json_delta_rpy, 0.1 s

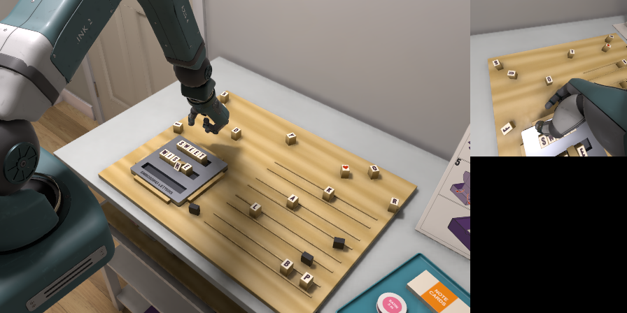R 580 209 885, -8 59 -80, 58 -63 -52, 18, tips 15 24 124, 15 70 125, 6 44 74. Base. Camera -41 -484 1627, 54 50 -68, 67 -74 -1

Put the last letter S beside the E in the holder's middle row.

{"arm": {"position": {"x": 26.7, "y": 13.3, "z": -0.6}, "rotation": {"roll": -2.9, "pitch": -3.8, "yaw": 9.0}}}
